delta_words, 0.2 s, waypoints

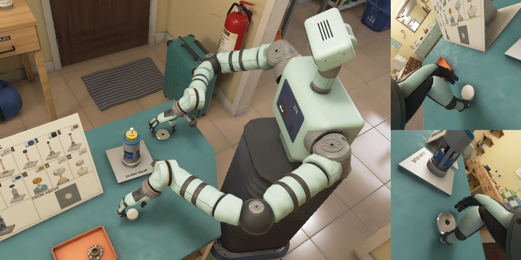R 33 1067 878, 0 100 0, -100 0 -6, 68, tips 12 -1 104, 18 80 105, 4 80 105. L -45 1055 532, 0 100 0, 89 0 45, 52, tips 13 -7 104, 17 -71 106, 4 -71 105. Base. Camera 1105, 11 76 64, 99 -15 0

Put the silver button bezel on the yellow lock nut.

R down 24 away 2 close 25t500512500i500489500m500487500 L right 0 tipaway 0 open 1t500500500i500500500m499500500 B500500500
